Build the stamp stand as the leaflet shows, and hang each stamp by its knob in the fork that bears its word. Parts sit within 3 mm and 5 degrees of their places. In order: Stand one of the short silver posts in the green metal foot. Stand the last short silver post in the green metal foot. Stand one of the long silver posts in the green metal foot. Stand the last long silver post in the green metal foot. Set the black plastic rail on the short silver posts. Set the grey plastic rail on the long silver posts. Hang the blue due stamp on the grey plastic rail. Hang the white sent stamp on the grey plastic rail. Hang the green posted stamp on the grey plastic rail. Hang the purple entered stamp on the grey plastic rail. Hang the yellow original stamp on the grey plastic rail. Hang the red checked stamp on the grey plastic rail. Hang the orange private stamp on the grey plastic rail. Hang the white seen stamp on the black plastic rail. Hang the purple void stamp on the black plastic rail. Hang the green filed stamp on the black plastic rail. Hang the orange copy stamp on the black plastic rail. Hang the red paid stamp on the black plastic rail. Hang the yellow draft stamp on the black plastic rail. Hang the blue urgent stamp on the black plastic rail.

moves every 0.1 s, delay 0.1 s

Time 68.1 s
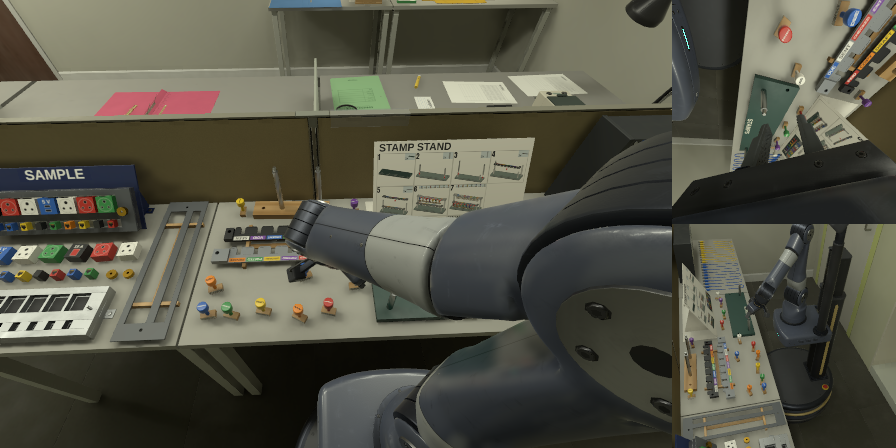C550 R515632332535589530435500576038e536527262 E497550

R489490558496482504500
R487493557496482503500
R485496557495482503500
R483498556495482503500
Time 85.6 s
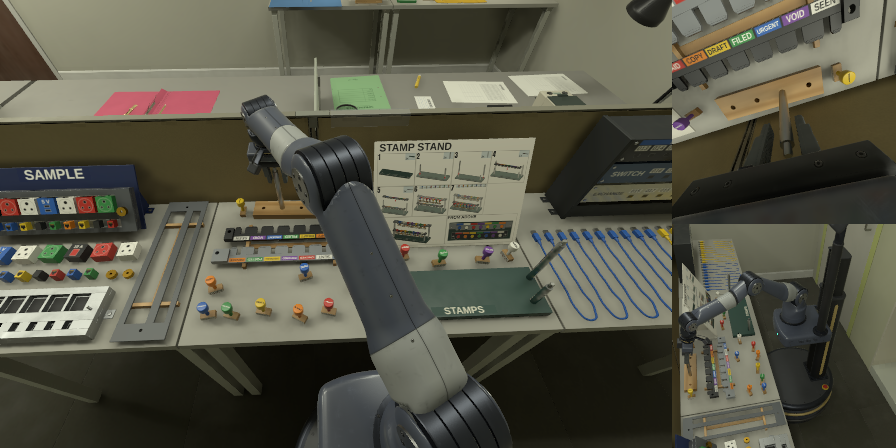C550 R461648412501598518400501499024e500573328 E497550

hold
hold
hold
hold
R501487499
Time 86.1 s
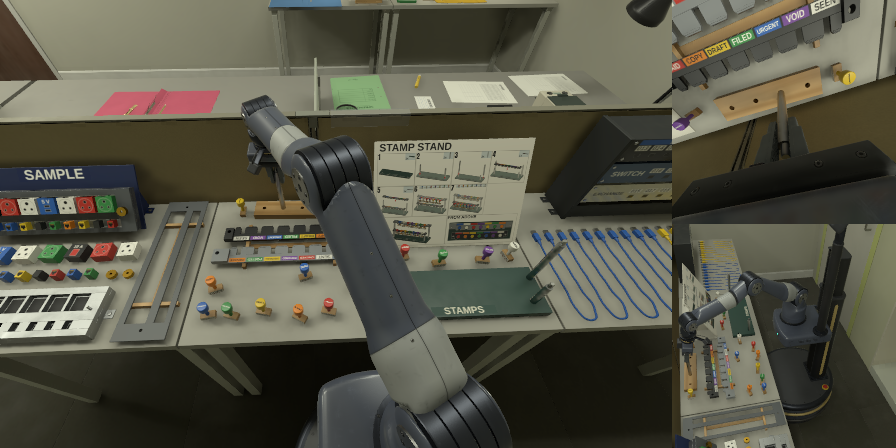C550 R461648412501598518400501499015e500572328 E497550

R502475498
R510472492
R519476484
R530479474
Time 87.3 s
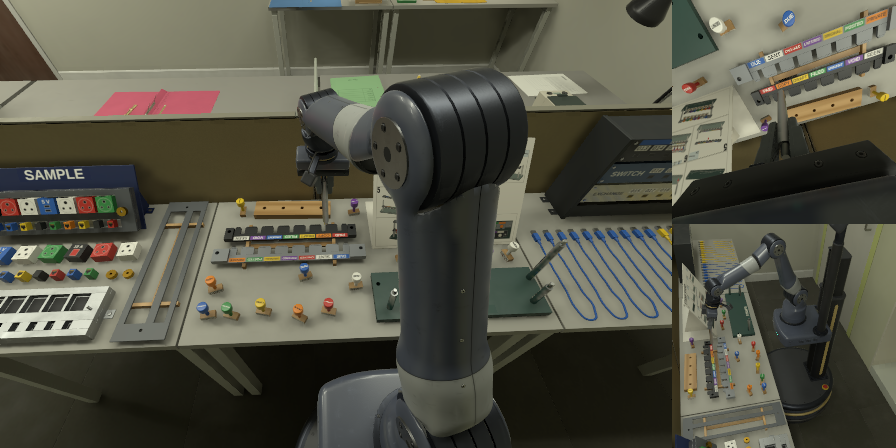C550 R500630378500598519400501499015e526534293 E497550

R543506457
R542507456
R540508456
R535508460
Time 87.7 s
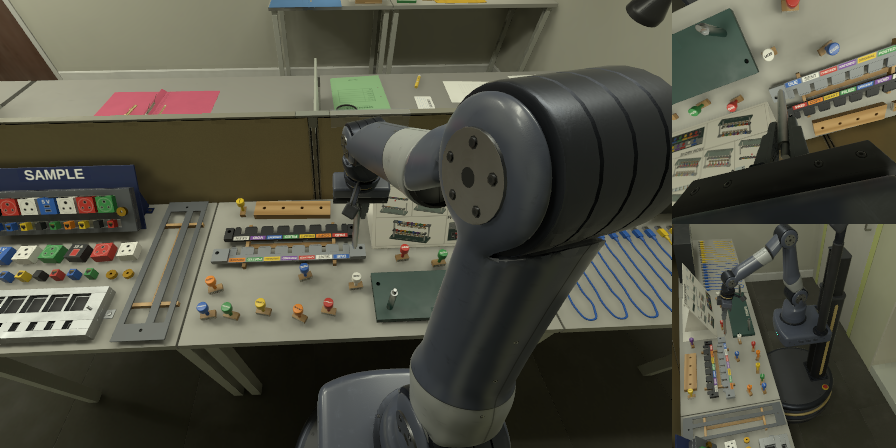C550 R516633361500598519400500499015e533530280 E497550

R529508466
R519510477
R509512489
R503508496
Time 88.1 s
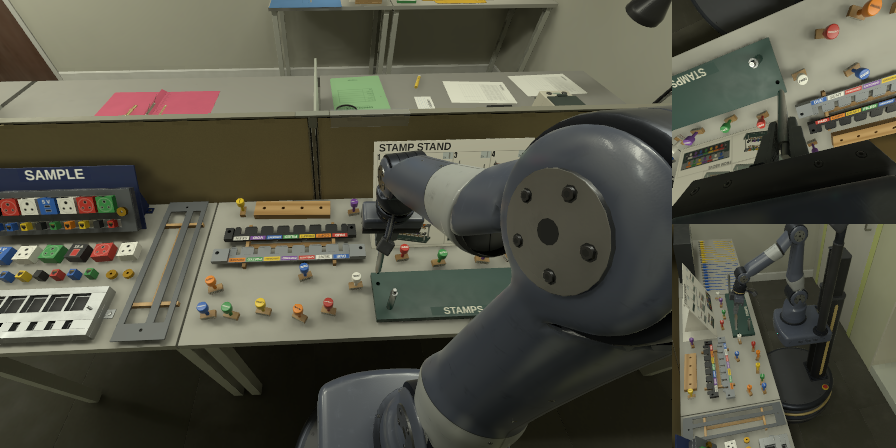C550 R529637347500598518400501499015e536528269 E497550

hold
hold
hold
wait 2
R500501501
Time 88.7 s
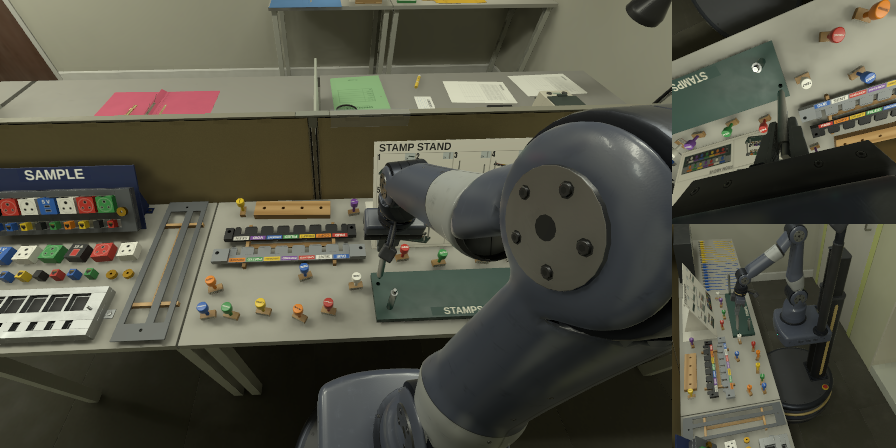C550 R529639345501598518400501499015e536528269 E497550

hold
hold
R500499500
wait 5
R501507496
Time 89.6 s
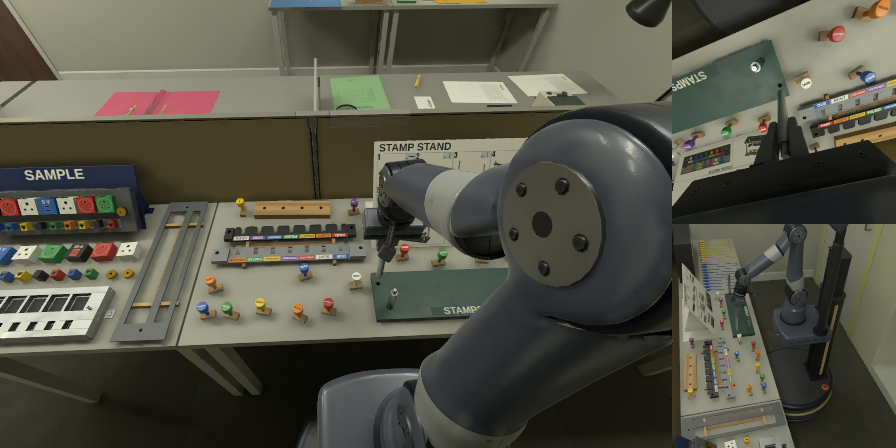C550 R529639346501598518400501499015e536528270 E497550

R501513494
R501513495
R501510498
R500510500
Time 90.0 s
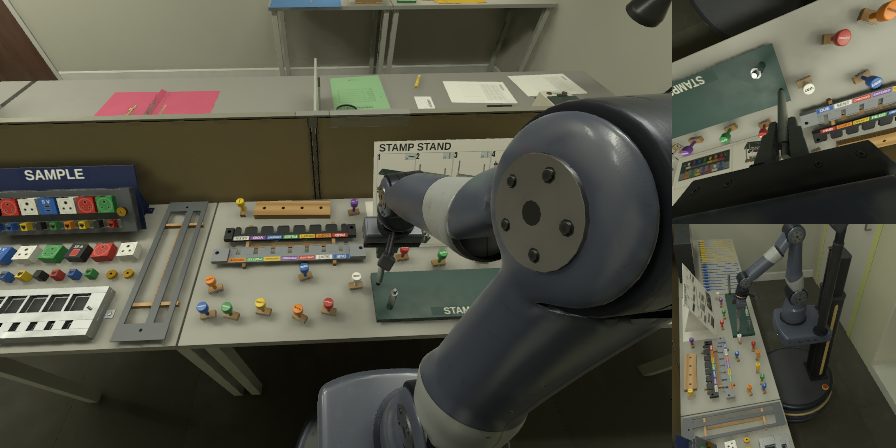C550 R529644344501598518400501499015e536528272 E497550

R500510500
R501508499
R501505499
hold
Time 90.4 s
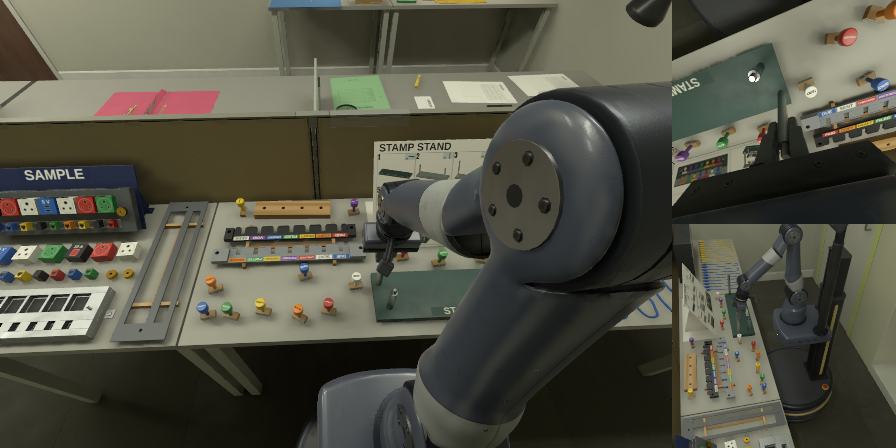C550 R529648344501598518400501499015e536529275 E497550

R500501500
hold
hold
R501500499500500500523
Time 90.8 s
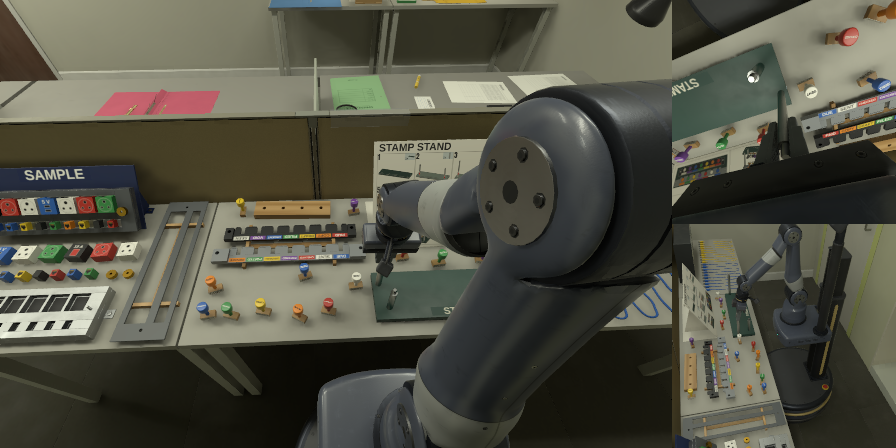C550 R529649344501598518400501499015e535529276 E497550

hold
hold
hold
hold
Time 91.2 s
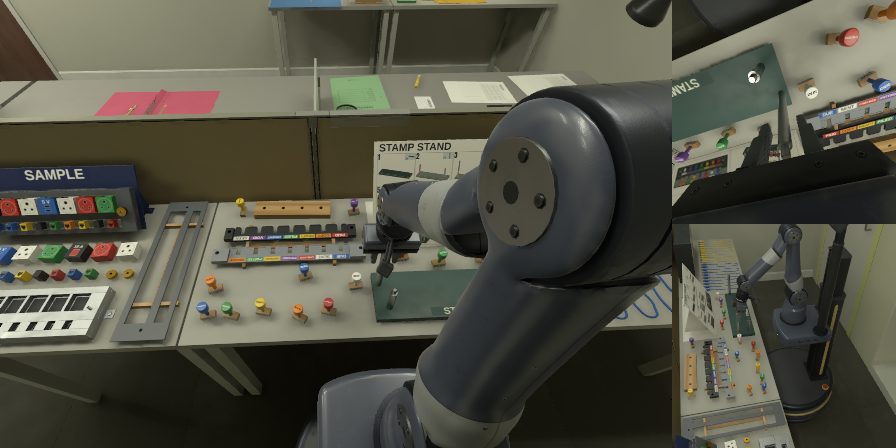C550 R529649344501598518400501499038e536529276 E497550

hold
hold
hold
hold
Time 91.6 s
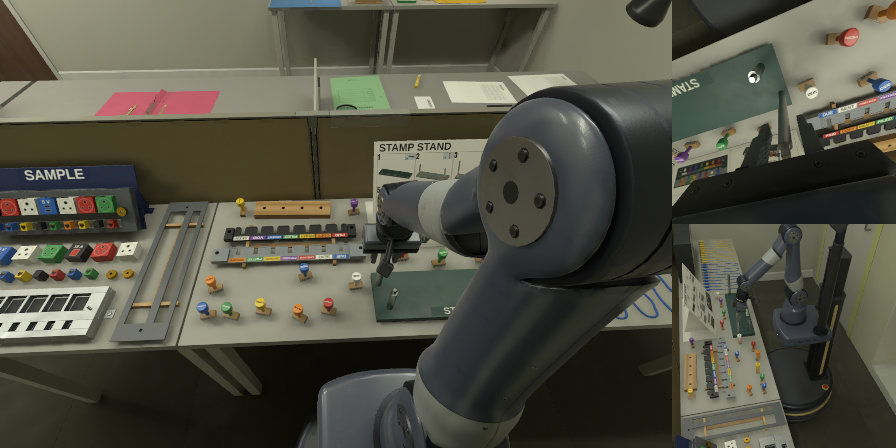C550 R529649344501598518400501499038e536529276 E497550

hold
hold
hold
hold
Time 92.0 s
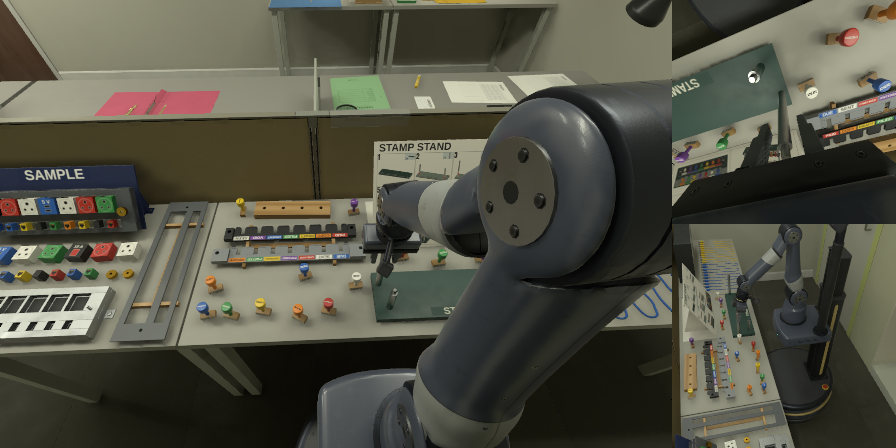C550 R529649344501598518400501499038e536529276 E497550

hold
hold
R500498500
R500488501
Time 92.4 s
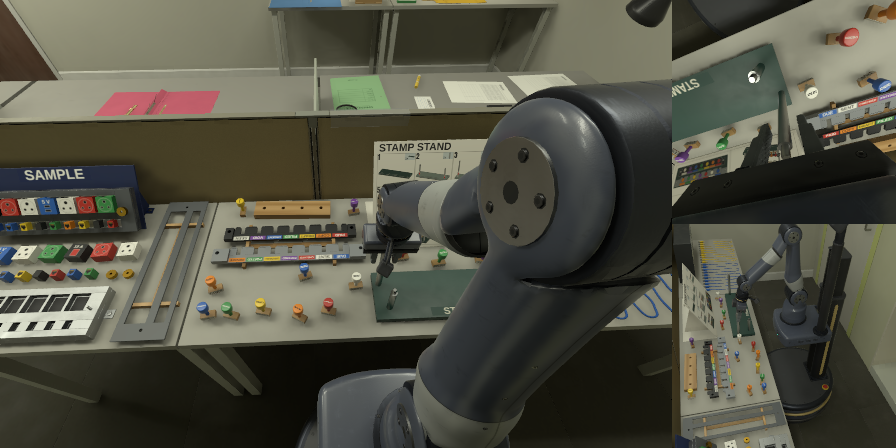C550 R529648344501598518400501499038e536529276 E497550

R499476503500500500526
R496465510500502500500
R492458519500504500500
R485457526499507500500
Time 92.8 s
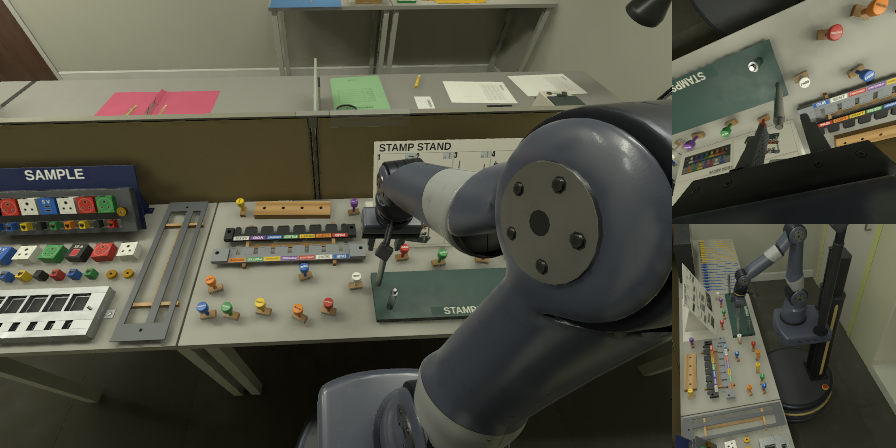C550 R527634349501598518400501502057e536528269 E497550

R478462530499511501500
R468474532498517501500
R461489530497523501500
R455506526497528501500
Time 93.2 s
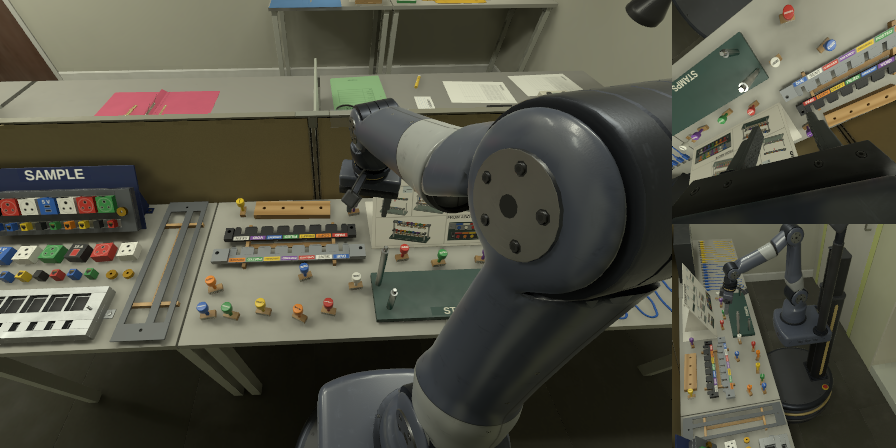C550 R516622361504599515402500522064e534529275 E497550

R453520520497530501500
R454529514498529502500
R455533511498529503500
R456533511498528503500
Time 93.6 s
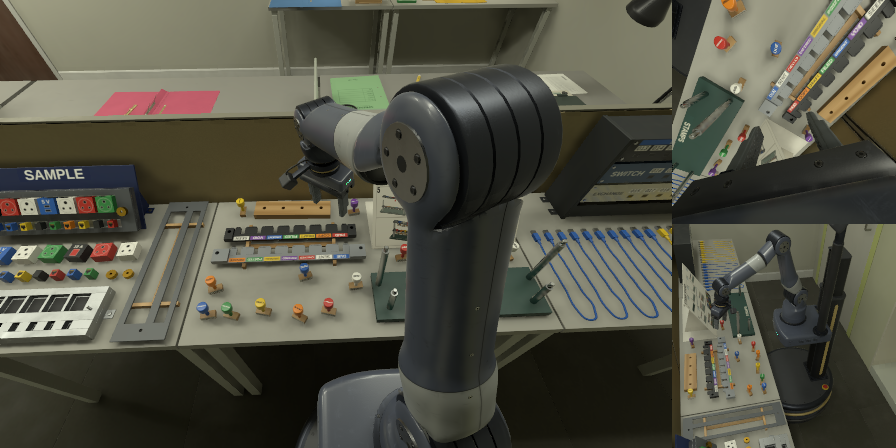C550 R496632369507599508421501562064e524535292 E497550

R455533513498527503500
R455531514499526503500
R455530515499526503500
R454529517500526504500
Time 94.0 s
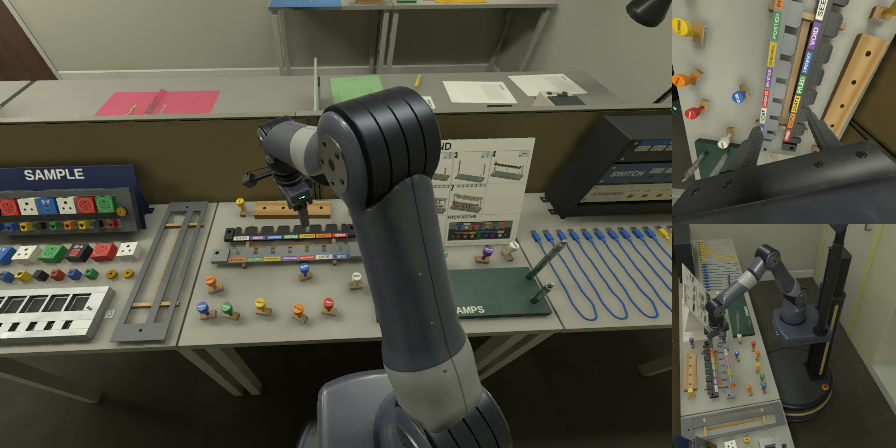C550 R476646375506600503453501588064e511545307 E497550

R454528518500525504500
R456525517500522503500
R463521516500519503500
R476517511501512502500
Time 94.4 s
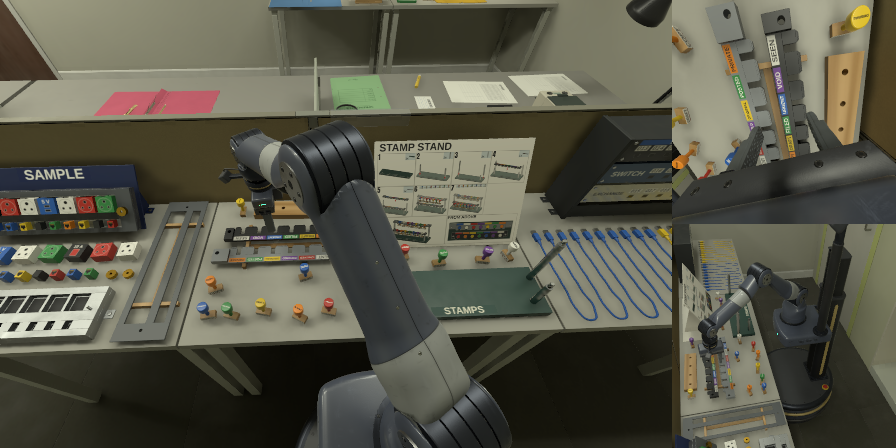C550 R456658383502600500486500599064e498561318 E497550

R489514506501506501500
R496507502
hold
hold
